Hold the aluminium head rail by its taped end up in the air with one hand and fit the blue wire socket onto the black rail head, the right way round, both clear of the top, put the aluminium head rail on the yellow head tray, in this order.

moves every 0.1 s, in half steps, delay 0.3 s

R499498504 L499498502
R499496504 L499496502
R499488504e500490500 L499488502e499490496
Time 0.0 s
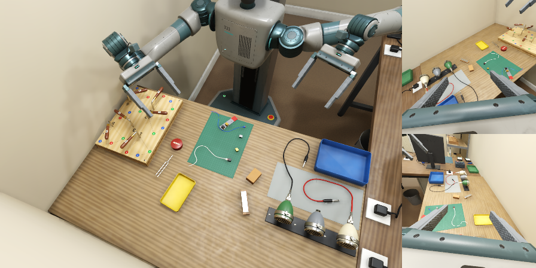C559 R451681395559557443433495426128e405710483 L580684398444564448437508577128e686667477

R499478502e502480499 L501478504e499478498
R501466502e502468499 L501464504e499466498
R501454504e502456499 L501454504e499456498
R501444504e501448498 L499444504e498448494
R499432504e501436498 L499434502e498442492
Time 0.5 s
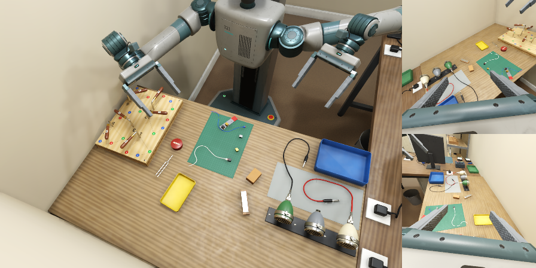C559 R451680395559558443433495426128e405709483 L580683397444564448437508577128e686665477

R499432502e501436498 L499432502e498440492
R499436502e501440498 L499436504e499442496
R499442502e502446499 L499442504e499444496
R499444504e500446500 L499442504e499444498
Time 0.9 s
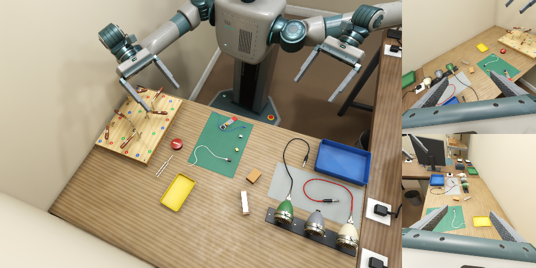C559 R451671395559558443433495426128e405700483 L580674398444564448437508577128e686657477

R499446504e500448500 L501446502e499446496
R499448504e500450500 L501448502e499448498
R501448502e500452500 L501448502e499450496
R501452502e500454500 L499452504e499452496
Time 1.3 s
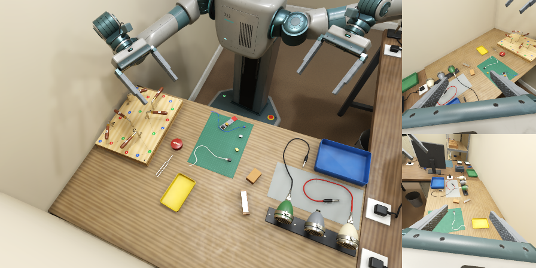C559 R451661395559558443433495426128e405691483 L580664398444564448437508577128e686648476

R501452502e500454500 L499450504e499452496
R499452504e502454499 L499450504e499452496
R499450504e502452499 L499448504e499450496
R499448504e502452499 L499448502e499448496
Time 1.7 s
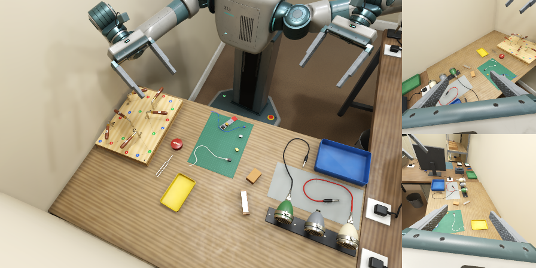C559 R451653395559558443433495426128e405682483 L580656398444564448437508577128e686640476

R499448504e502452499 L499450502e499450496
R499452504e502454499 L501454502e499452496
R499450504e500452500 L501450504e501452496
R499444502e500446500 L499444504e501446496
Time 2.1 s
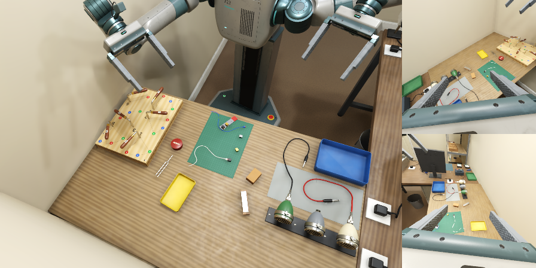C559 R451645395559558443433495426128e405674483 L580648398444564448437508577128e686632476

R499442502e500446500 L499442504e499444496
R499444504e502448499 L499444504e499446496
R499446504e502450499 L499446504e499448496
R501448504e502450499 L499448504e499448496
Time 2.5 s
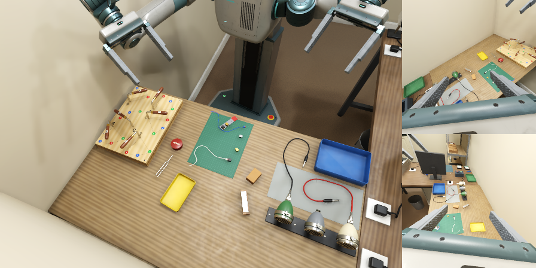C559 R451637395559558443433495426128e405666483 L580640397444564448437508577128e686624476

R501446504e502448499 L499446504e499446496
R501446504e500448500 L501446504e499446496
R499450504e500452500 L501448504e499446498
R499458504e501458502 L499458504e500450500
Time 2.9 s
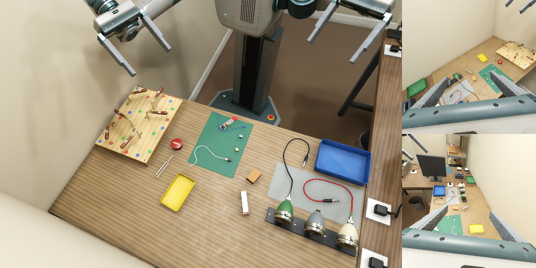C559 R451628395559558443433495426128e405658483 L580631398444564448437508577128e686615476

R499470504e501470502 L499470502e499462498
R499482502 L499482502
hold
hold
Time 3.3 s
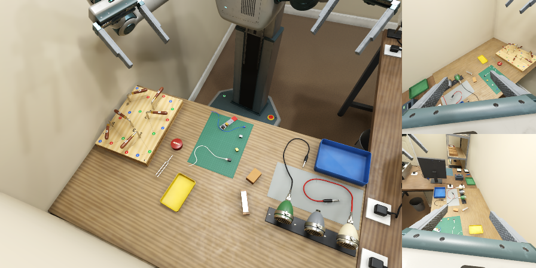C559 R451620395559558443433495426128e405650483 L580623398444564448437508577128e686607477

hold
hold
R509512510501496502460
R518530514499490504460
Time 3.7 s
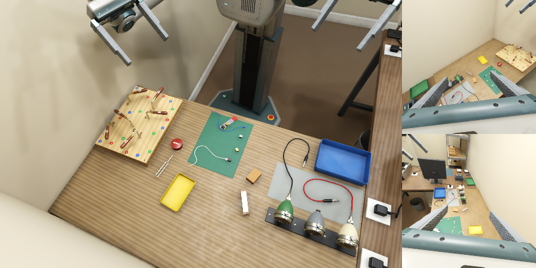C559 R451619394559558443433495426128e405648483 L580621397444564448437508577128e686604477

R535562522500480508460
R546586527501472510460
R556606533501464512460
R561616536504462514460e524568498
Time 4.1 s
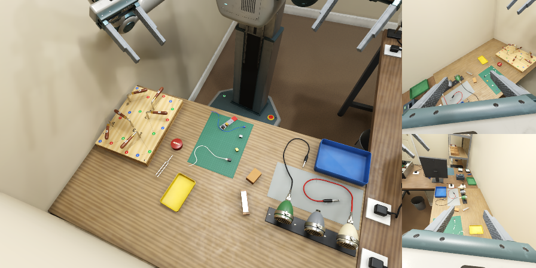C559 R453621395560558445436494424088e405649483 L580621398444564448437508577128e686604477

R565620537504460514461
R566622538502460514500
R566622538502460514500e516552506
R564622539502460514500e509540510
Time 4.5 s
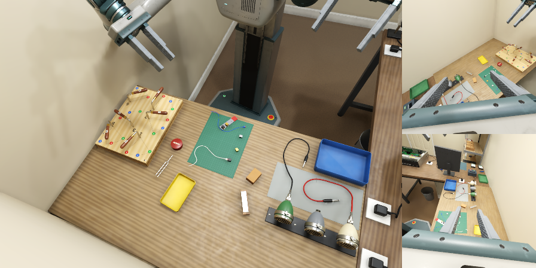C559 R462639400565563457452491413048e407658484 L580621397444564448437508577128e686604477

R562620538502460516500
R562622538502460516500
R562622538502460514500 L499498504
R562622538504460514500
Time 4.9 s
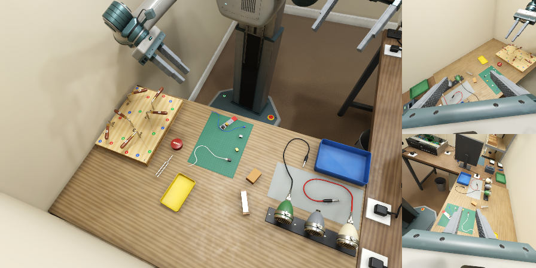C559 R473659405567569473474488404040e410668485 L580621397444564448437508577128e686604477

R562620538504460514500e527534493
R560620538502460516500e521522492
R560620538502462516500
R557620537502462516500
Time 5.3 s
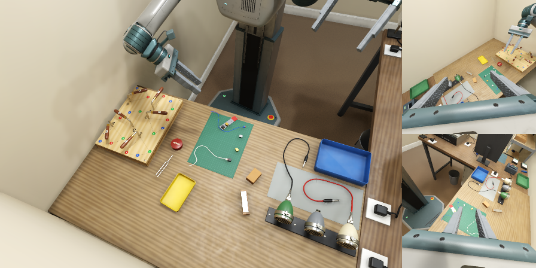C559 R483680411565575489497489401040e414675485 L580621397444564448437508577128e686604477

R557622537502462514500
R557622537502460514500
R559622536502460514500
R557620535502460516500
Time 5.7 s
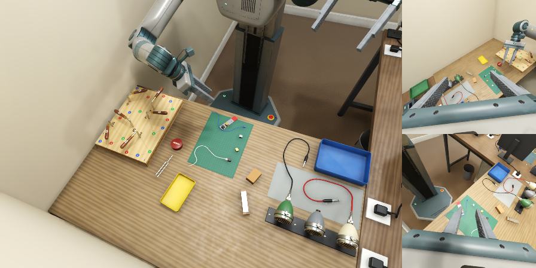C559 R493700417559581505520491402040e418680484 L580621398444564448437508577128e686604477

R557620535502462516500
R554618533500462515500
R549618530502466514500
R542614526501470512500e561534488
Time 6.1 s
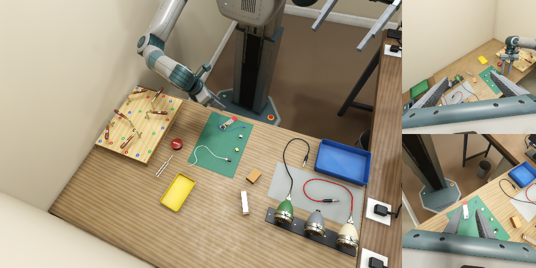C559 R503721422550585518542495410040e427686481 L580621398444564448437508577128e686604477

R527606518500480508500e549536497
R516596512499488504500
R506574507
R501552504
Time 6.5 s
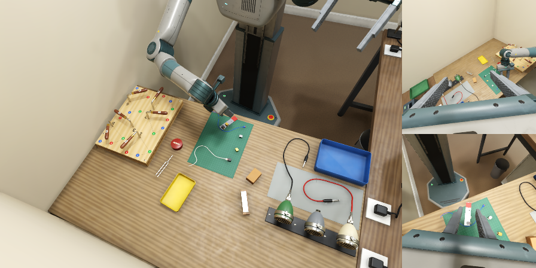C559 R511740426539588528559500419040e436691478 L580621398444564448437508577128e686604477

R499526502
hold
hold
hold
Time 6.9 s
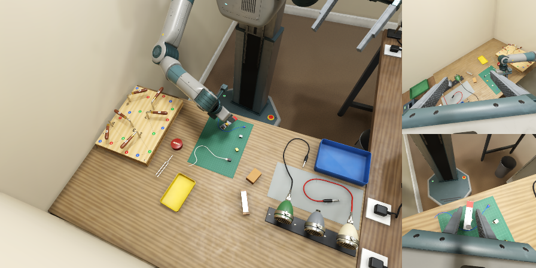C559 R512752427537588530562500422040e441696479 L580621398444564448437508577128e686604477

hold
hold
hold
R499496504
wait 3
R499512502500500500496
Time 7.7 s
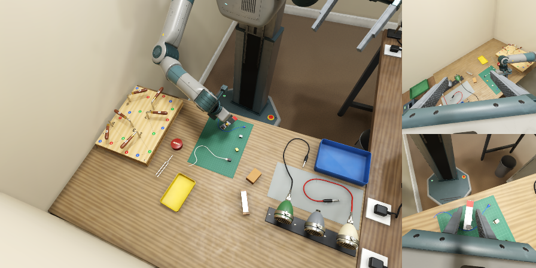C559 R512753427537588529562500422040e441696479 L580621398444564448437508577128e686604477

R498526501
R498532501
R500528500
R501520502
R501514502
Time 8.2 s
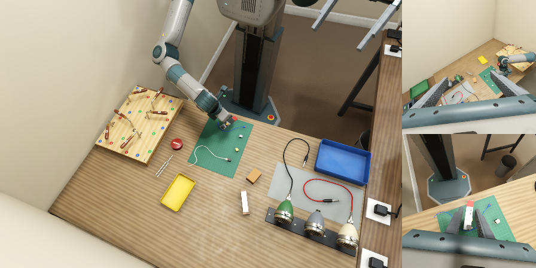C559 R512755427537588529562500422036e441697479 L580621398444564448437508577128e686604477

R499508502
hold
hold
hold
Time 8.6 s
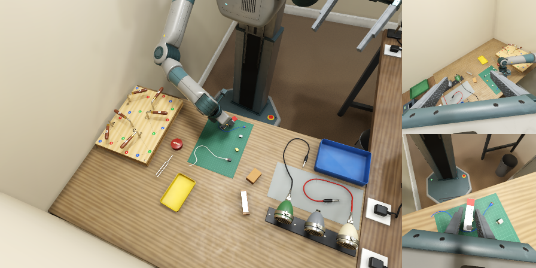C559 R512759427537588529562500422036e442698480 L580621398444564448437508577128e686604477

R501498502500500500464
hold
hold
hold
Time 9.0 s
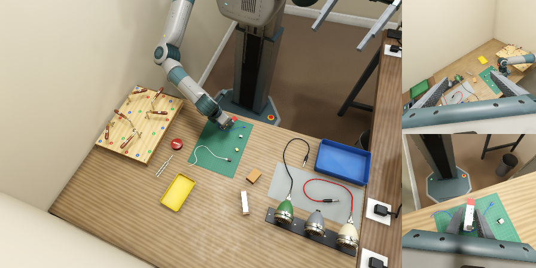C559 R512760427537588529562500422036e442698480 L580621398444564448437508577128e686604477

L499500504500500500460
R501490502 L497514505500504500460
R501480502 L495534505500510500460
R508466500498506501500 L492566508501518498500
R519458495500512500500 L488594509501524498460
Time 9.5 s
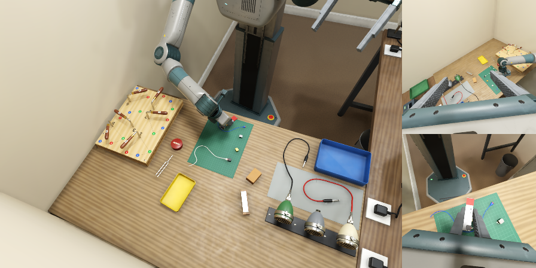C559 R512760427537588529562500422023e443698480 L580622398444564448437508577128e686604477

R538458488500522500500 L487616512503528497460
R556464483500532500500 L485626512503530497464
R567472480499538498500e531516498 L485630512503532495500
R572476477499542498500 L485632514503534495500
